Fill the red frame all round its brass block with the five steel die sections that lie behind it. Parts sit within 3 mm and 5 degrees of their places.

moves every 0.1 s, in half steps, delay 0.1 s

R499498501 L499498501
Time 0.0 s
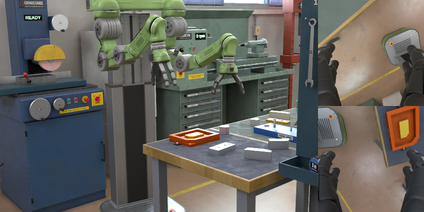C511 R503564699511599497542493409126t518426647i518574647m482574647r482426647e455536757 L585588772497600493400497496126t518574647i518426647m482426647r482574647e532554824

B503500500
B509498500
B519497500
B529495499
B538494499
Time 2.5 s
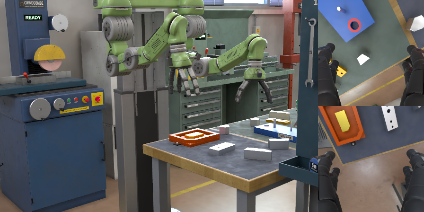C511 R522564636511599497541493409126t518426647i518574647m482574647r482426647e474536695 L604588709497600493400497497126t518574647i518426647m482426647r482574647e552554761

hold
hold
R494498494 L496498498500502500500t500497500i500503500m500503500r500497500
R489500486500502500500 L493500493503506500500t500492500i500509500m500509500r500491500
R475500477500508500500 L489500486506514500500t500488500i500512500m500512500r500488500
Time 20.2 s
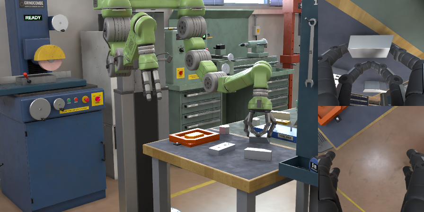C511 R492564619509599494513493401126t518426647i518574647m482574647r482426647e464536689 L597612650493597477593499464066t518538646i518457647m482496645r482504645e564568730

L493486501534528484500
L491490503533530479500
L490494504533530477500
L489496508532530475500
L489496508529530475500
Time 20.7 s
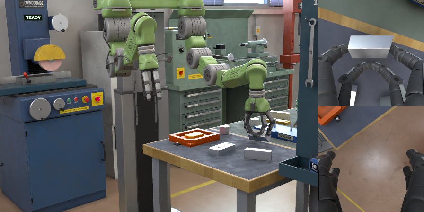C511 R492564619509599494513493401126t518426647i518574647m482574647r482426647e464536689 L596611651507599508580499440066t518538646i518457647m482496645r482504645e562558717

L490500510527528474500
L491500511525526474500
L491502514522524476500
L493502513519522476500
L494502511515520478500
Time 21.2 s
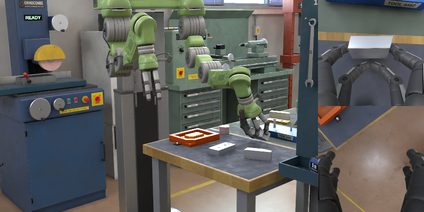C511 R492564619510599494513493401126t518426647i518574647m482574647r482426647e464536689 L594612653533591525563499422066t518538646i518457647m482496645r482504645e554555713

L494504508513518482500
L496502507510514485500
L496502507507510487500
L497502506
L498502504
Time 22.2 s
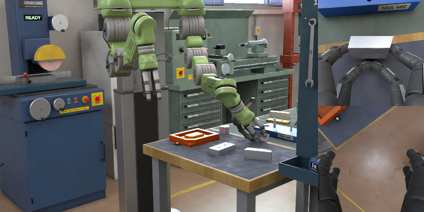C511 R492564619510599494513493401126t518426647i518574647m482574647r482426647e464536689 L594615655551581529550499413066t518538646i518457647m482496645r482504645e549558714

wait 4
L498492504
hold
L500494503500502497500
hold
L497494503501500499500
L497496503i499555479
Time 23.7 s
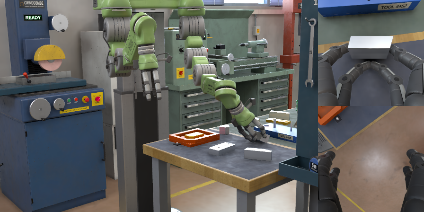C511 R492564619510599494513493401126t518426647i518574647m482574647r482426647e464536689 L594616655552581529549499413066t518539646i518457647m482496645r482504645e549558713

L497500506i499554479
Li499554479
Li498554479
L500494503i498554479
Li498554479
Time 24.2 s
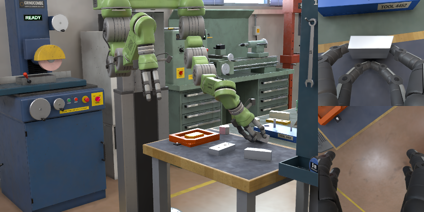C511 R492564619510599494513493401126t518426647i518574647m482574647r482426647e464536689 L594616655552580529549500413066t518539646i518457646m482496645r482504645e548558713

Li498554479
Li498554479
Li498554479
Li498554479
hold
Lm500541466r500459466
Lm500540466r500460466
L498498504500500500500t500480496i500530494m500522486r500478486
Lt500499500i500500501m500497500r500503500
Lt500501500i500499500m500495500r500505500
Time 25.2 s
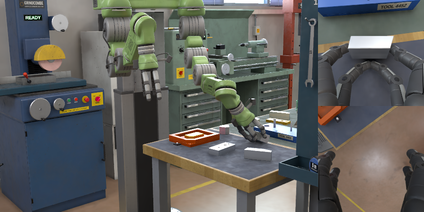C511 R492564619510599494513493401126t518426647i518574647m482574647r482426647e464536689 L594616655552581529549500413067t518540646i518457647m482495645r482505645e549558713

Lt500501500i500498500m500495500r500505500
Li500498500m500496500r500504500
Lt500501500i500497500m500497500r500503500
Lt501507500i500492500m500487501r500513501
Lt501514500i500487500m500477502r500523502
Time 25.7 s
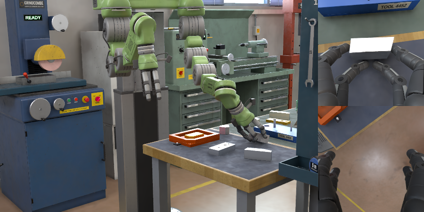C511 R492564619510599494513493401126t518426647i518574647m482574647r482426647e464536689 L594615655552581529549500413075t518544646i518453647m482489645r482511645e549558713

Lt501519499i500484499m500466501r500532501
Lt500512500i500488500m500459500r500532501
Lt500503500i500494499m500464497r500524499
Lt500496501i500500499m500474496r500512499
Lt500494500i500503500m500497499r500504499
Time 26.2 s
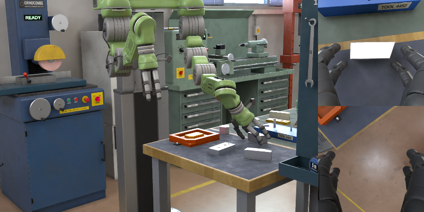C511 R492564619510599494513493401126t518426647i518574647m482574647r482426647e464536689 L594616655552581529549500413109t518561646i518436647m482441646r482551647e549558713

Lt500495500i500504500m500508501
Lt500495500i500504500m500512502r500499500
L498496504t500496500i500505500
L498490504i500505500
L497480503i500505500
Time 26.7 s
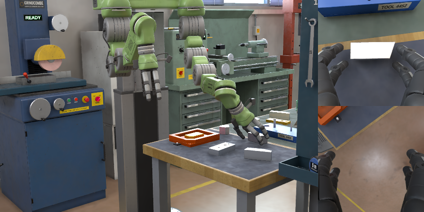C511 R492564619510599494513493401126t518426647i518574647m482574647r482426647e464536689 L594615655552581529549500413095t518553646i518442646m482447646r482552646e549558713

L496470501499500501500i500504500
L496464501496498504500i500503500
L497466500487488507500
L500474503473474509500
L501482504461464515500t500496500i500506500m500506500r500494500
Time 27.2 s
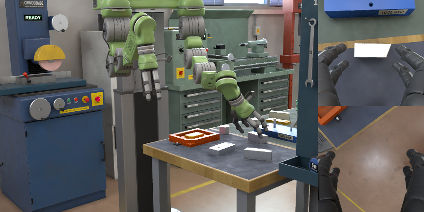C511 R492564619510599494513493401126t518426647i518574647m482574647r482426647e464536689 L593608655547584526554495416089t518552646i518447646m482447646r482552646e549556714

L503486506457462519500t500490500i500512500m500512500r500488500
L506486506457460522500t500489500i500513500m500513500r500487500
L507486504457460525500t500492500i500513500m500513500r500488500
L508486506457460525500t500495500i500512500m500512500r500488500
L510490507457458525500t500496500i500506500m500506500r500495500
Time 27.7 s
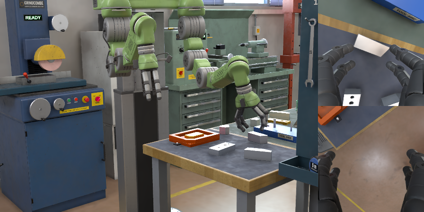C511 R492564619510599494513493401126t518426647i518574647m482574647r482426647e464536689 L593605655524597503582481447062t518541646i518462646m482462646r482538646e554562723

L511492506458458523500t500492500i500505500m500505500r500495500
L511494506458458523500t500497500i500505500m500505500r500495500
L513496507461456520500t500486497i500522494m500522494r500477494
L513498507464454520500t500497500i500502500m500502500r500498500
L511498506467454518500t500492499i500508499m500508499r500492499
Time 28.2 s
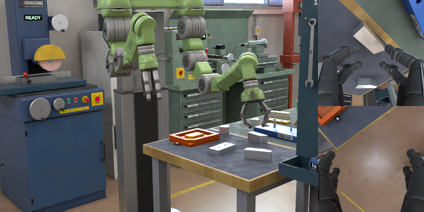C511 R492564619510599494513493401126t518426647i518574647m482574647r482426647e464536689 L596603655510596473599487490034t518529645i518479644m482479644r482521644e557572735

L510498504469454513500t500502502i500491503m500491503r500510503
L510498504472454508500t500501501
L508498503476454504500m500493501r500507501
L508498503480458500500t500501500
L506498503486466497500
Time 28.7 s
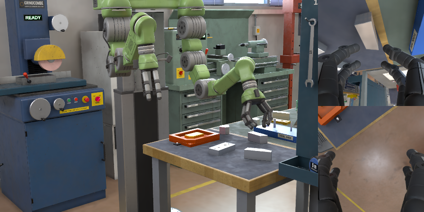C511 R492564619510599494513493401126t518426647i518574647m482574647r482426647e464536689 L599603655517587454594499533042t518529647i518471647m482471647r482529647e554579745

L503500503492474497500i500499500
L504498502494482497500
L501498501496490498500
L500500503
hold
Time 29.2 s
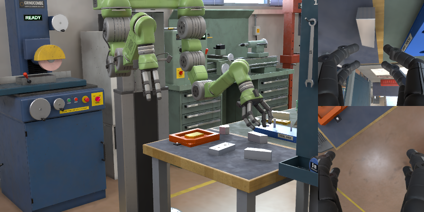C511 R492564619510599494513493401126t518426647i518574647m482574647r482426647e464536689 L600602655528583452587500550043t518530647i518471647m482471646r482530647e551581748

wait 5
L500500500
hold
hold
hold
L496502501
L494506500500498500500
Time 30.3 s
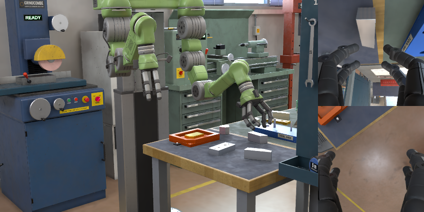C511 R492564619510599494513493401126t518426647i518574647m482574647r482426647e464536689 L600603655528583452587500550043t518530647i518470647m482471646r482530647e551581748

L493516496500496500500
L492526494500494500500
L494530497
L497530500500498500500t500497500i500503500m500502500r500497500
L499522501t500492500i500509500m500508500r500492500
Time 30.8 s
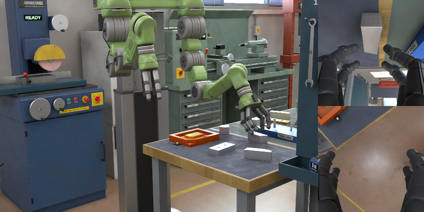C511 R492564619510599494513493401126t518426647i518574647m482574647r482426647e464536689 L599608654529584453585500552043t518530647i518470647m482471646r482530647e550582749

L500512503t500488500i500512500m500512500r500488500
L500506503t500488500i500512500m500512500r500488500
Lt500494500m500512500r500488500
Lt500488495i500519493m500515494r500485494
L499502501t500475487i500537480m500529483r500471482
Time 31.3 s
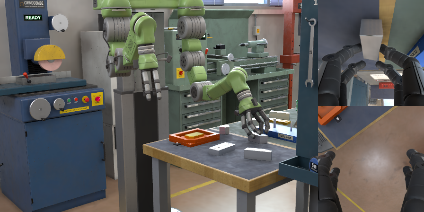C511 R492564619510599494513493401126t518426647i518574647m482574647r482426647e464536689 L599611654529584454585499553026t518520648i518478648m482484647r482516647e549583750

Lt500465479i500548467m500536472r500463472
Lm500529478r500471478
Li500546469m500528481r500472481
Lt500467481
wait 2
L497490503
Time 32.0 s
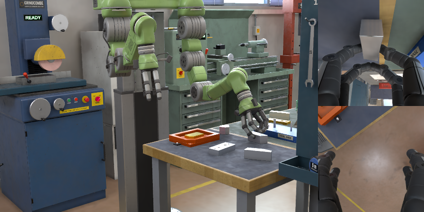C511 R492564619510599494513493401126t518426647i518574647m482574647r482426647e464536689 L599612654529584454585500553023t518519646i518480647m482495640r482505640e549583750

L497480503
L494458503
L486436505499498499500
L460426519499496499500
L434434530500496500500
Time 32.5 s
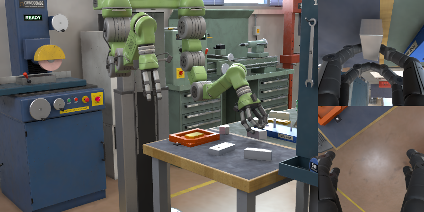C511 R492564619509599494513493401126t518426647i518574647m482574647r482426647e464536689 L598605654529584454585500553023t518519646i518480647m482495640r482505640e549582749

L417452535500496500500
L409470538500494500500
L404484539500494500500
L403492540500494500500
L403496540501494501500
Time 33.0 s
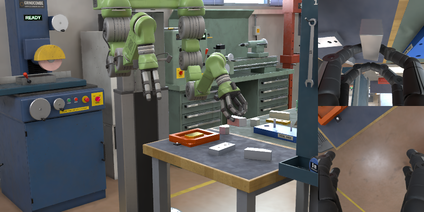C511 R492564619510599494513493401126t518426647i518574647m482574647r482426647e464536689 L577595663532583455582499557023t518519646i518480647m482495640r482505640e542583756

L404498542501494501500
L406502540
L410508539500496500500
L426516532500496500500
L443522524501496501500
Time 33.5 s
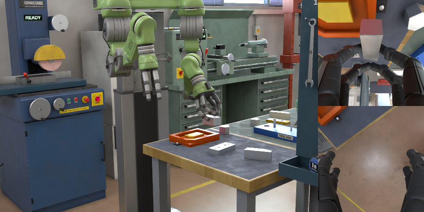C511 R492564619510599494513493401126t518426647i518574647m482574647r482426647e464536688 L552597673534583456579499561023t518519646i518480647m482495640r482505640e538584767

L467522515
L486518508
L496508504
hold
hold
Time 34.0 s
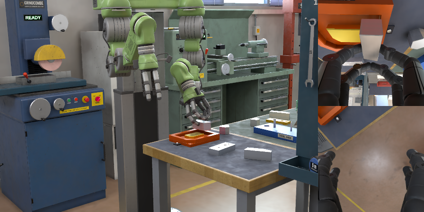C511 R492564619510599494513493401126t518426647i518574647m482574647r482426647e464536688 L544602676535584457578499562023t518519646i518480647m482495640r482505640e538585770

L498496504
L499500501
L499504501501500501500
L499506501
L500506503
L500506503500500503500
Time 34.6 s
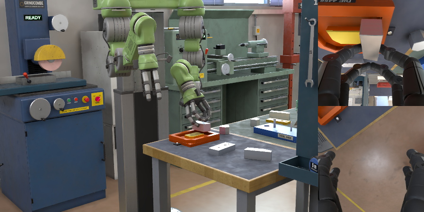C511 R492564619510599494513493401126t518426647i518574647m482574647r482426647e464536688 L544604676534584458578499562023t518519646i518480647m482495640r482505640e538585770

L498506504
L498506504
L498508504
L497510506
L496510507
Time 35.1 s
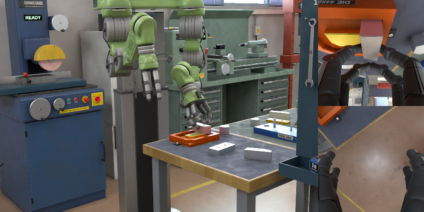C511 R492564619510599494513493401126t518426647i518574647m482574647r482426647e464536688 L544606676534584457578500562023t518519646i518480647m482495640r482505640e538585771

L494510508
L494512508
hold
hold
hold
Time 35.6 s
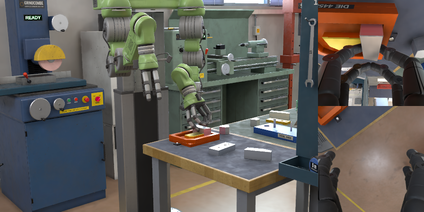C511 R492564619510599494513493401126t518426647i518574647m482574647r482426647e464536689 L544608676534584457578500562023t518519646i518480647m482495640r482505640e538586772

L500496503500500500500
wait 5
Li500547468m500527481r500473481
Lm500526481r500474481
Lt500469483i500545470m500524482r500475482
L498500504t500484494i500525490m500511493r500489493
L498502504t500501500i500501500m500497500r500503500
L497502506503500500500i500499500m500496500r500505500
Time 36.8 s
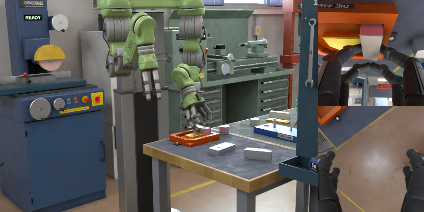C511 R492564619510599494513493401126t518426647i518574647m482574647r482426647e464536688 L544608676534584457578500562024t518519646i518480647m482495640r482505640e538586772

Lt500501500i500499500m500495501r500505501
Lt500501500i500499500m500496501r500504501
Lt500502500i500498500m500496501r500504501
Lt500509499i500492499m500485503r500515503
Lt500509500m500483504r500517504
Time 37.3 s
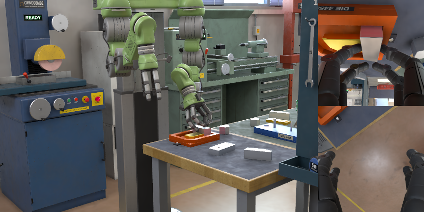C511 R492564619510599494513493401126t518426647i518574647m482574647r482426647e464536688 L544609676534584458578500562030t518523647i518477647m482489641r482511641e538586772

Lt500505500i500495499m500485504r500515504
Lm500491503r500509503
hold
hold
L500496500
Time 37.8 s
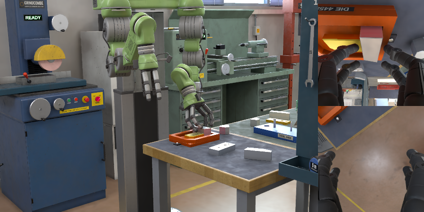C511 R492564619510599494513493401126t518426647i518574647m482574647r482426647e464536688 L544609676534584458578499562044t518530646i518470646m482470646r482530647e538586772

hold
L500492503
L500484503
L501468501
L503452497m500501500r500499500
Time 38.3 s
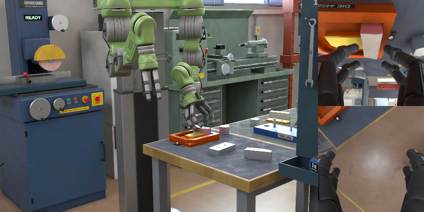C511 R492564619510599494513493401126t518426647i518574647m482574647r482426647e464536688 L544606676534584458578499562044t518530646i518470646m482470647r482530647e538585771

L513444485503498503500t500498500i500503500m500504500r500496500
L528442468506496506500t500492498i500512498m500513497r500487497
L546452459508496506500t500497499i500504499m500505499r500495499
L563468459508496506500t500501501i500498501m500497501r500503501
L577482465506494506500
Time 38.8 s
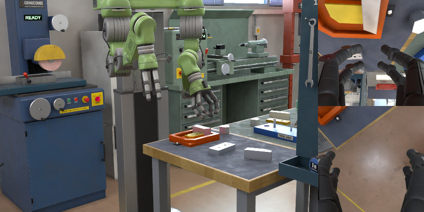C511 R492564619510599494513493401126t518426647i518574647m482574647r482426647e464536688 L551593669531587463577500564033t518525645i518477645m482478645r482522645e537581758

L587490478506494506500m500495501r500505501
L592496492506496506500
L596498502507496504500
L597500512507496504500
L596502522506496506500
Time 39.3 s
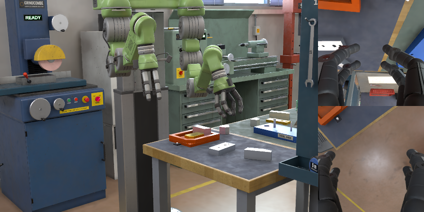C511 R492564619510599494513493401126t518426647i518574647m482574647r482426647e464536689 L575592665528591470574500567041t518528647i518472647m482472647r482528647e543578748

L593502533506494506500
L592500542507494504500
L592500550508496506500
L588500557507496507500
L583500564506494506500
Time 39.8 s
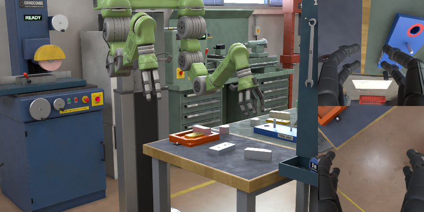C511 R492564619510599494513493401126t518426647i518574647m482574647r482426647e464536689 L600593675522595477571500570041t518528647i518472647m482472647r482528647e553575746

L581502570507494504500
L575500575508496506500
L572498581508496506500
L567498588508494506500
L562498590506494506500
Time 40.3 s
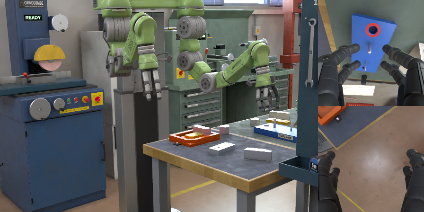C511 R492564619510599494513493401126t518426647i518574647m482574647r482426647e464536689 L621593695517597484568500573041t518528647i518472647m482472647r482528647e561572750

L556496596506496506500
L552496600508496506500
L546496603508494506500
L540496606507494507500
L534494608507496507500
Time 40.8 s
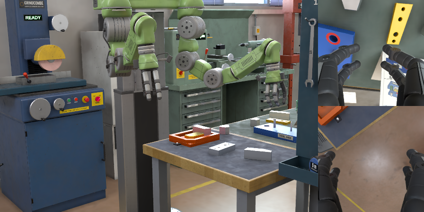C511 R492564619510599494513493401126t518426647i518574647m482574647r482426647e464536688 L635593721512599489565501576041t518528647i518472647m482472647r482528647e566568758

L530492610507496507500
L530494610508496506500
L532498608508494506500
L533516598507494507500
L536540581507496507500
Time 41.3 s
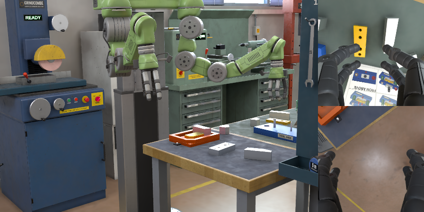C511 R492564619510599494513493401126t518426647i518574647m482574647r482426647e464536688 L644592750505600495562500579041t518528647i518472647m482472647r482528647e571561766

L531556556507496504500
L518560533506496503500
L505550514503498503500
L498532504
L496514501501500499500
